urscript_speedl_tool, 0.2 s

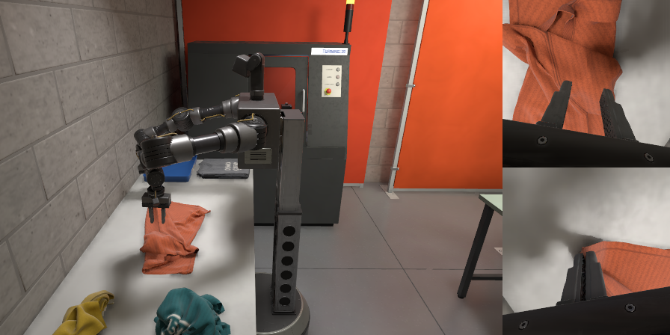R -555 838 1749, 14 99 0, 99 -14 0, 2. L -392 770 1241, -5 100 -1, -100 -5 0, 36. Base. Camera 934, 0 39 92, 100 -1 0

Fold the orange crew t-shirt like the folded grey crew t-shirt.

speedl(in_tool([0.000, 0.000, 0.000, 0.00, 0.00, 0.00]), a=5) # right
rq_move(246) # right
speedl(in_tool([-0.048, 0.122, -0.009, 0.10, 0.00, 0.00]), a=5) # left
rq_move(171) # left
set_base([0.000, 0.000, 0.00])
